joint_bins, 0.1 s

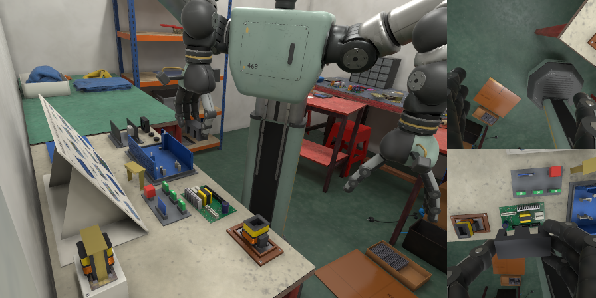R joints 127 23 -112 116 -69 28 -59, 446 -77 257, 0 -1 -100, -48 -88 1, 61, tips 0 -38 145, 23 35 146, 0 41 147, -23 34 147. L joints -27 130 16 124 -56 20 -124, 425 366 190, 0 0 -100, 0 -100 0, 126, tips 0 76 145, 23 -74 147, 0 -74 147, -23 -74 147. Torso joints 727. Base. Camera 990 237 495, -83 -36 -43, -43 90 6

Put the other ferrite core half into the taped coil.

122 113 130 115 129 127 131 93 128 128 128 128 128 128 128 128 128 128 128 128 128 128 128 128 128 128 128 255 128 128 128 128 128 128 128 128 128 128 128 128 128 128 128 128
